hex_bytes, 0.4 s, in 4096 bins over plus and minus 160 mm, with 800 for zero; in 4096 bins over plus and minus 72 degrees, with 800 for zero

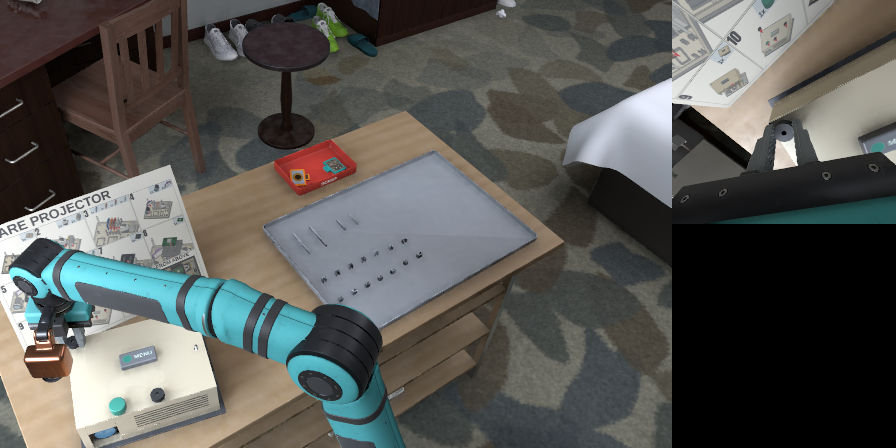R -464 1102 720, 0 100 0, 100 0 10, 23. Camera 1216, 4 72 70, 100 -6 0

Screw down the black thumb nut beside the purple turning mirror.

7FE7FD8017FF804B02E40
